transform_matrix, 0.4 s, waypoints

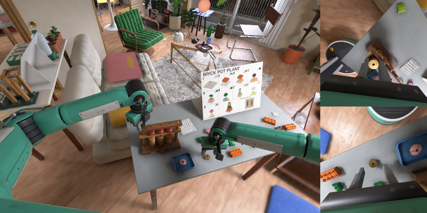R 523 -188 816, -1 1 -100, -18 98 1, 50. L 543 145 961, 0 0 -100, 85 -53 0, 26. Base. Head 7 47. Camera 135 10 1550, 67 8 -74, 12 -99 0
right matrix: -0.984 -0.176 -0.006 0.523 -0.176 0.984 0.007 -0.188 0.005 0.008 -1.000 0.816; gripper: 0.050
left matrix: 0.529 0.848 -0.002 0.543 0.848 -0.529 -0.005 0.145 -0.005 0.000 -1.000 0.961; gripper: 0.026
base: 0.000 0.000 0.000
head: 0.122 0.822

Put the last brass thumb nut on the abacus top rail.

right matrix: -0.984 -0.176 -0.007 0.524 -0.176 0.984 0.008 -0.189 0.005 0.009 -1.000 0.816
left matrix: 0.989 0.147 0.000 0.543 0.147 -0.989 -0.003 0.144 -0.001 0.003 -1.000 0.961; gripper: 0.000
head: 0.119 0.823
